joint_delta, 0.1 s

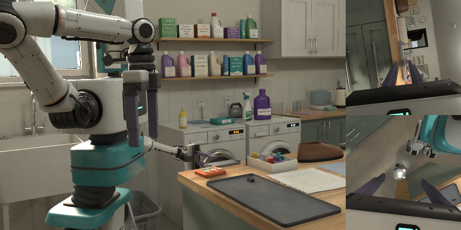R joints 2 130 30 130 -40 85 -132, 269 -258 1132, 0 0 -100, 0 100 0, 128. L joints 150 140 -142 61 -35 86 -22, 319 526 867, 82 -57 0, 0 0 100, 36. Torso joints 371. Base. Camera 568 -1042 1279, -27 96 -11, 96 27 -4

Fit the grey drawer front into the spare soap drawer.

L507504491516496481505500 B500500500
